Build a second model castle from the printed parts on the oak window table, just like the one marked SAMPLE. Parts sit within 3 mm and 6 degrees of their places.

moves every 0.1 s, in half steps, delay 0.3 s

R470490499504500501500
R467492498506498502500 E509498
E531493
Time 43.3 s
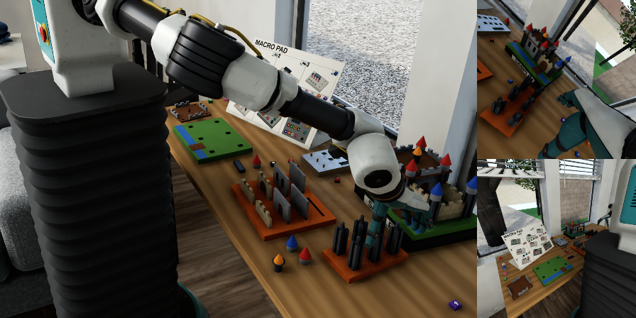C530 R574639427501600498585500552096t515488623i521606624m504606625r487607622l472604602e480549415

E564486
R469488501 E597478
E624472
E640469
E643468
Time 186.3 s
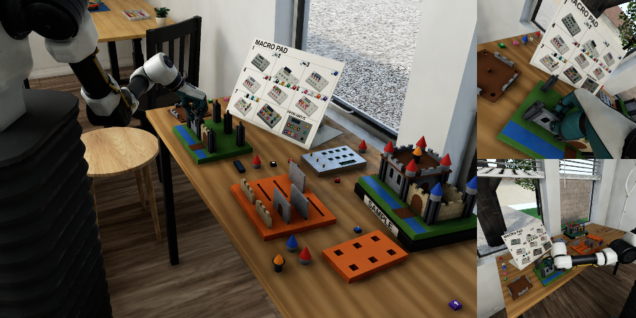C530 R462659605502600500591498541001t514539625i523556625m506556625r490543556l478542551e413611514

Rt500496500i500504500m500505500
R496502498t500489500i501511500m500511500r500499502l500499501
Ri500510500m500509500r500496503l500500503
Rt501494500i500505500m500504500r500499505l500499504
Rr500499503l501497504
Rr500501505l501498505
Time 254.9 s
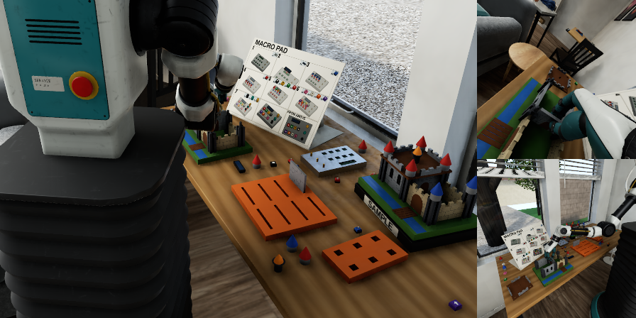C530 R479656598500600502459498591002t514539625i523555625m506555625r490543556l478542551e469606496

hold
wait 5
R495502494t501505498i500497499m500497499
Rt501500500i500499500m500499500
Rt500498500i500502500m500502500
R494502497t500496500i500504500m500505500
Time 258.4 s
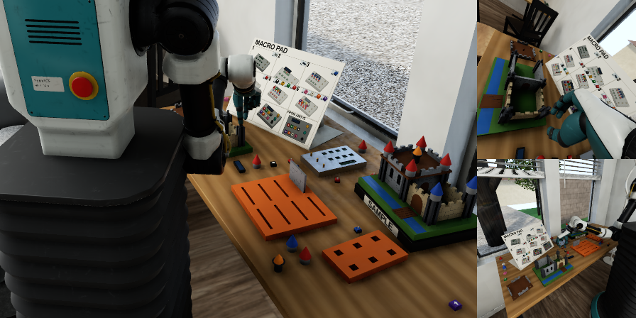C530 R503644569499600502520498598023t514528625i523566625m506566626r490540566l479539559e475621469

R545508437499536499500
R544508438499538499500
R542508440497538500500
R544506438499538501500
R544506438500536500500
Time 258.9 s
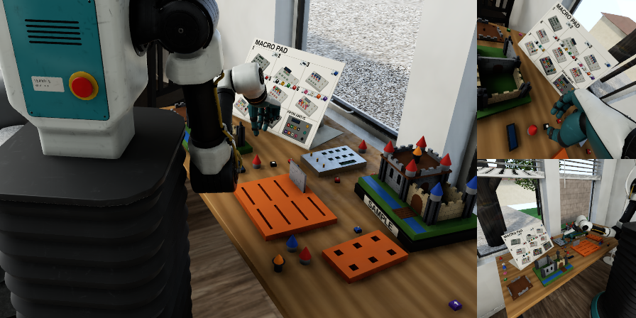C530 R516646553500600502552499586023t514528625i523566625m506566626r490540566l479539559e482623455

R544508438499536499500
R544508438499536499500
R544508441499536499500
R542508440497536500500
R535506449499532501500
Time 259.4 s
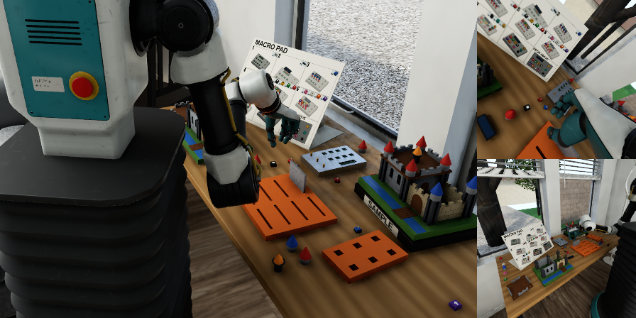C530 R529647537500600501577500564023t514528625i523566625m506566626r490540566l479539559e492622443

R526506460500524500500
R514504477499514499500
R503502489499506499500
hold
hold
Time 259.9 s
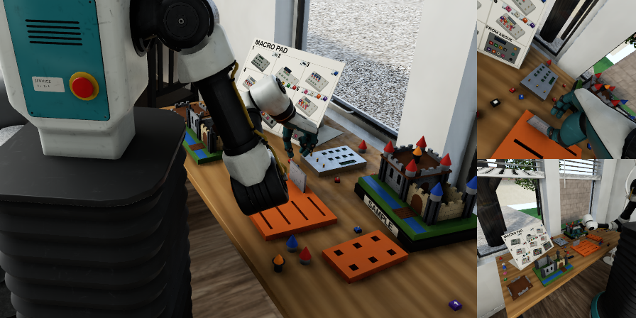C530 R540649523499600501592500539023t514528625i523566625m506566626r490540566l479539559e504617433

R491520502
R488536505497498500500
R490546504
R493546504
R494542500
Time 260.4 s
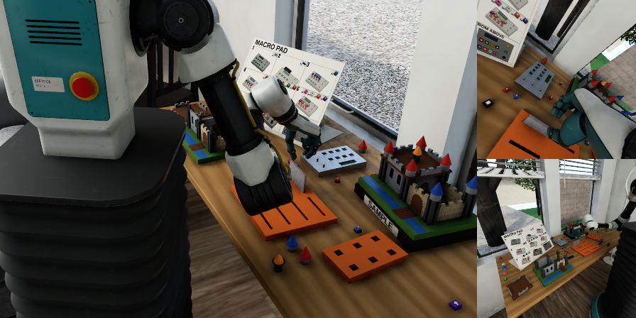C530 R542650522500600501593500536023t514528625i523566625m506566626r490540566l479539559e505616432

R496534498
R494528497
R494520500
R494512500
hold
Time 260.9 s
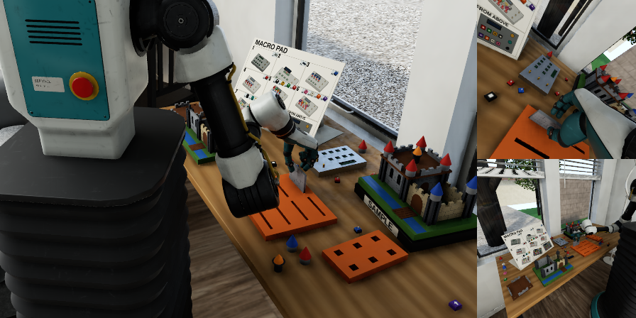C530 R541660523500600499593501536023t514528625i523566625m506566626r490540566l479539559e499619433

hold
hold
hold
R494502500
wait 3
Rt501506500i500495500m500494500
R496500498
Rt500506500i500495500m500494500
Rt500505500i500495500m500494500
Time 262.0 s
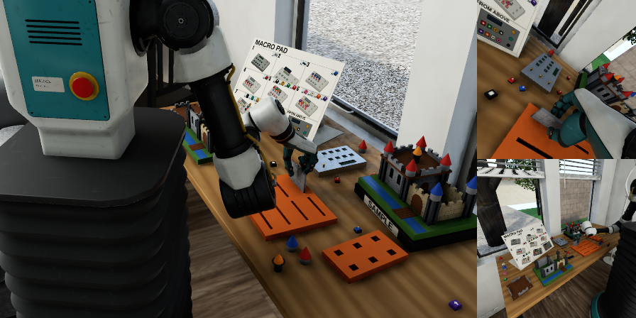C530 R541663523500600499593500536023t514528625i523566625m506566626r490540566l479539559e498619433

R496502498t500505500i500495500m500494500
Rt500505500i500494500m500494500
Rt500505500i500494500m500494500
Rt500500499i500494499m500499499
Rt500506498i500498499m500497498
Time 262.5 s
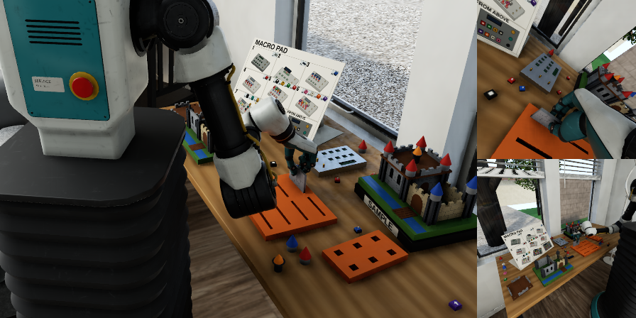C530 R541663523500600499593500536005t515536625i524557626m506556626r490540566l479539559e498619433

Rt501512496i499498498m500496497r500500498l500501498
Rt501516495i499497498m499495497r500500497l501500497
Rt501514495i499495498m499494497l501500497
Rt501512496r500500497l501500497
R494496500i498494498r500500497
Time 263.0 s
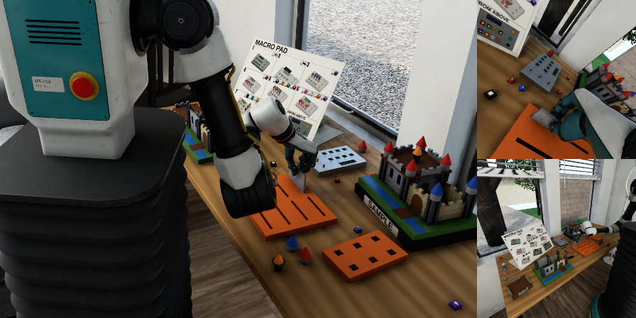C530 R541663523500600499593500536002t515537625i524555625m507554626r490540565l479539558e498619433

R494476500r500500497l500500498
R494452503r500500497l500500498
R490444512500492500500
R480448526500484500500r500501497l500501498
R471462543500474500500
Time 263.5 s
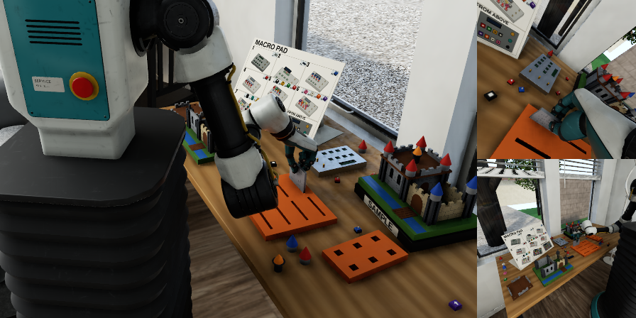C530 R541660523500600500593500536001t515538624i523555625m506555626r490540560l479539554e499619433

R465470557500466500500
R460476563500460500500r499501499l500501499
R459476565500460500500
R457476566501460499500
R460476566501460499500r500501499l500501500
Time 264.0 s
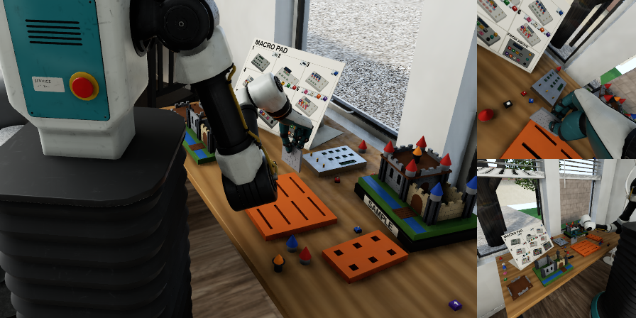C530 R536648533500600499584501554001t515538624i523555626m506554625r491541557l479540552e499620439

R460476566500460500500
R459476565501460501500
R459476565501460501500
R459474565501458499500
R460474566501460499500
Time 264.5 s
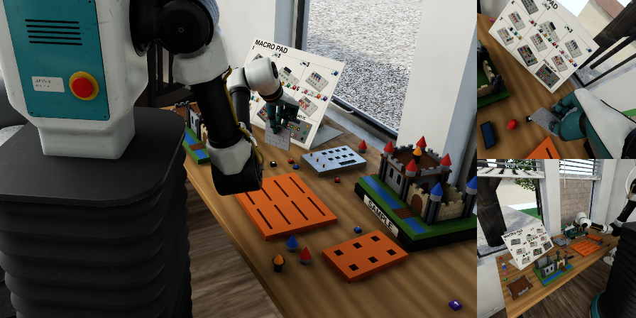C530 R527642550500600499561501579001t515538624i523555626m506554625r490542556l478542551e493621453

R460474566501460499500
R459474565501460501500
R459474565500460500500
R460476563500460500500
R459476565500460500500
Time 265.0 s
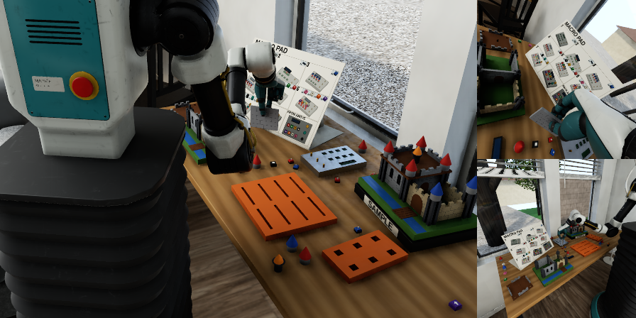C530 R518635567500600500529500596001t515538624i523555626m506554625r490542556l478542551e489618469

R460474563503460500500
R459474562503460500500
R465478554501462499500
R471488543500464500500
R477506532500476500500
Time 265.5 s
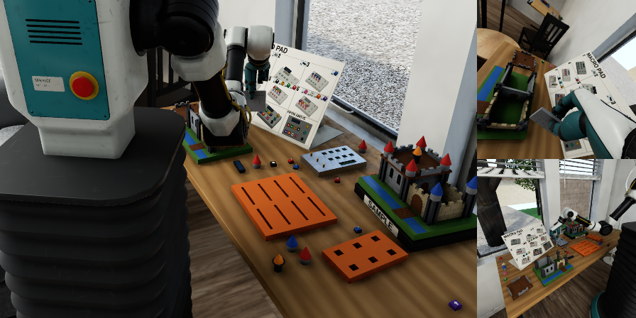C530 R509629584500600500494500600001t515538624i523555626m506554625r490542556l478542551e486611486

R482524522
R485522511
hold
hold
hold
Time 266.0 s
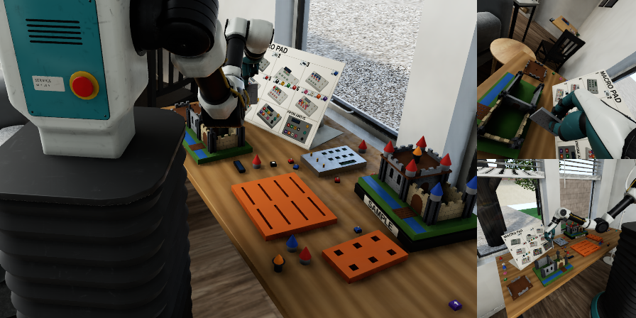C530 R504629594500600500474500596001t515538624i523555626m506554625r490542556l478542551e485604497

B501500501
B506503509
R494502497 B516509522
B525515535
B530518543
B530518543
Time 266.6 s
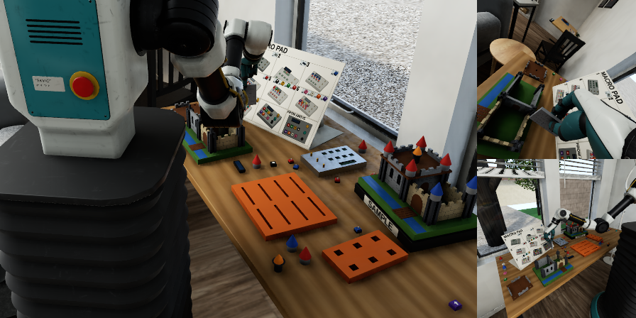C530 R502629595500600500473500596001t515538624i523555626m506554625r490542556l478542551e484604498

B525515535
B516509522
hold
hold
hold
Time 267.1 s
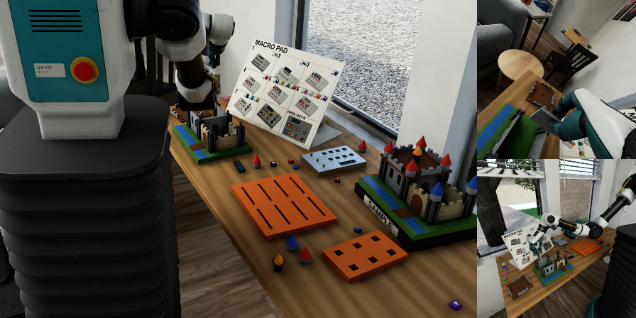C530 R471630621500600499460501592001t515538624i523555626m506554625r490542556l478542551e467604521

hold
hold
hold
hold
hold
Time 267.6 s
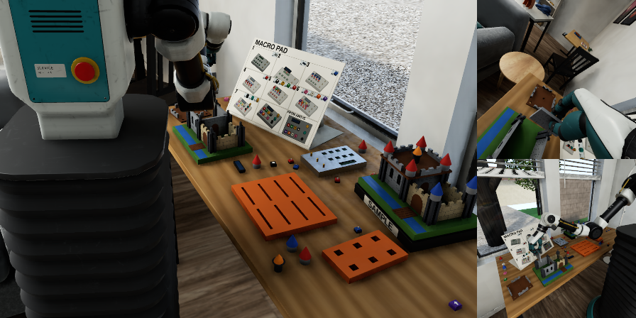C530 R470629620500600500459500591001t515538624i523555626m506554625r490542556l478542551e467604522

hold
hold
R497512492502498499500
R497524492503496501500
R496528491503496501500
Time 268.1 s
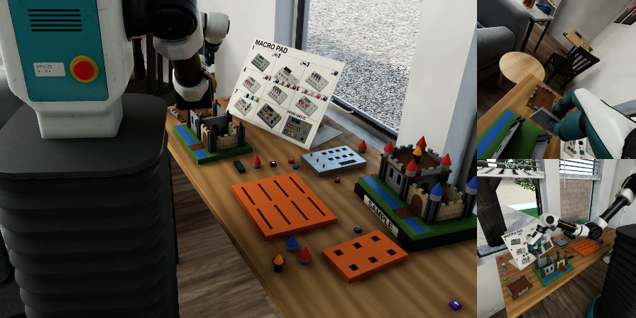C530 R469630622500600500459500591001t515538624i523555626m506554625r490542556l478542551e466604523

R496522493502496499500
R494514494t500512496i499493497m500495498
hold
hold
R495500496
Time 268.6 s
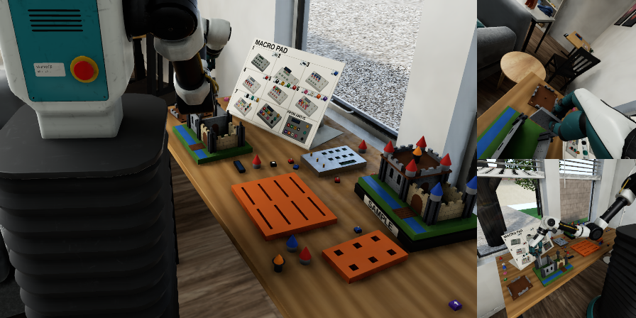C530 R470634621500600502457498590001t515538624i523555626m506554625r490542556l478542551e467606520

hold
hold
hold
R497500495
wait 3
R492504498502504496500
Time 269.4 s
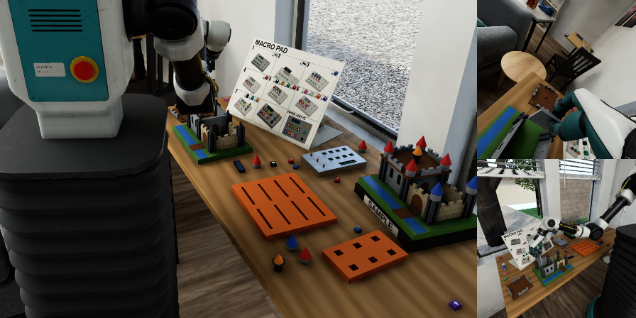C530 R469635620500600502456498590001t515538624i524554625m507555626r490542556l478542551e467606520

R487508499506508494500
R487514499504506495500
R493518497
R495520496
R497520495t502512496i499494498m499493497
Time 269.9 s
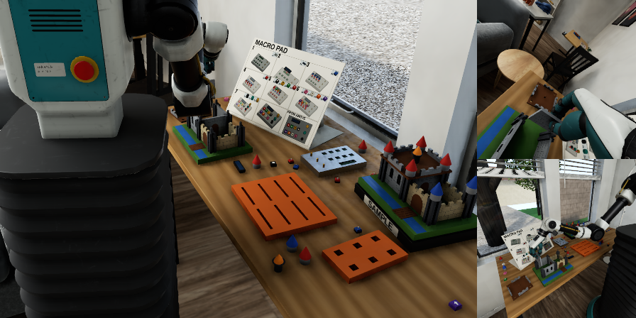C530 R469636621502600504460497591001t515538624i524554625m507555626r490542556l478542551e466607519

R495516496
R495512496
R493510497
R495512496
R495514496
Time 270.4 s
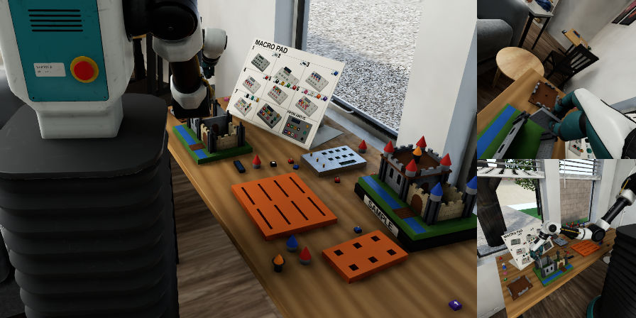C530 R469640621503600504460498592001t515538624i524555625m506554626r490542556l478542551e465608518

R495516496
hold
R495504496
hold
hold
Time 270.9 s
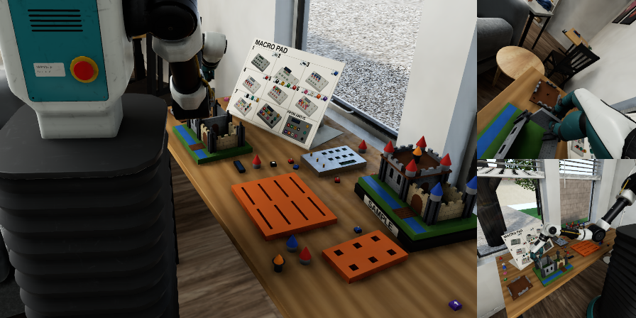C530 R469644621503600504460498592001t515538624i524555625m506555626r490542556l478542551e465608517

R498516497500498500500
R498532497498496501500
R497546495498496501500
R495552496
R496550493
R496538493
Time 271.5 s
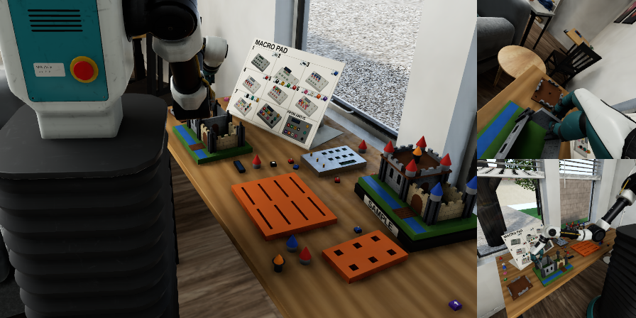C530 R469648621502600503459498591001t515538624i524555625m506554626r490542556l478542551e465608517

R495526496
R495520496
hold
hold
hold
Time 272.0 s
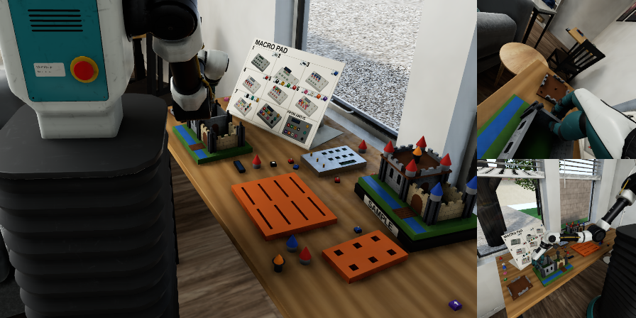C530 R469658621502600503458498591001t515538624i524555625m506554626r490542556l478542551e465609517

R494502494500498500500t501509497i498495498m500495498
Rt500503499i499498499m500498499
Rt500499500i500501500m500501500
Rt500497500i501503500m500504500
Rt500495500i501505500m500505500
Rt500490500i500511500m500511500r500500503l501498502
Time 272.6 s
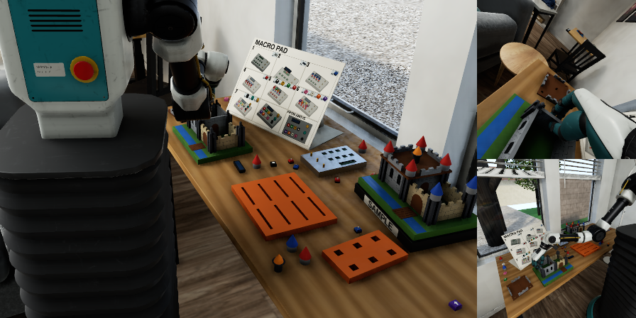C530 R469659621501600503458498591002t515537625i523555625m506554626r490542556l478542551e465609517

Rt500493500i500508500m500508500r500499504l500498505
Rr500498507l500499504
Rr500500504l500499502
Rr500500503l500500502
R495494496r500500502
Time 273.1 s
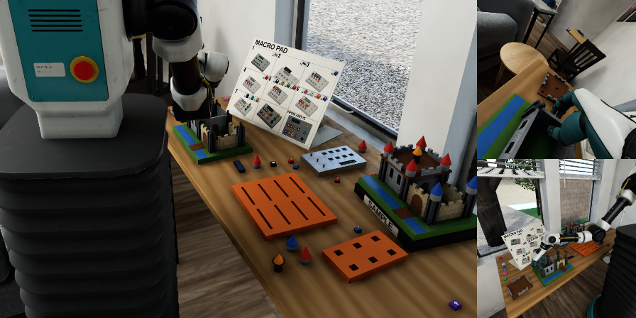C530 R469659621501600503458498591021t515529625i524565625m506565626r490542559l478540553e465609517

R496472498r500500502l501500502
R498448497r500500502l501500502
R498438497
R495446496r500499501l500500502
R495466496
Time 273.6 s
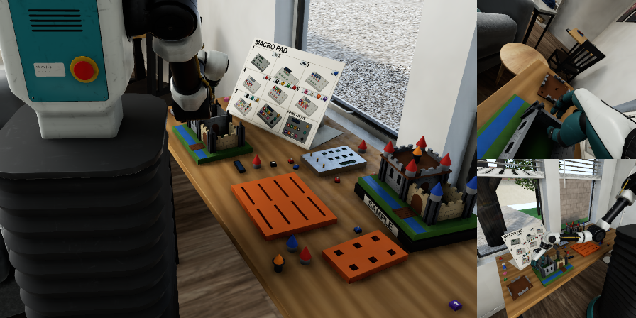C530 R469657621501600503458498591023t515528625i524565625m506566626r490541564l478540557e465609517

hold
hold
hold
B502500500
B507501500
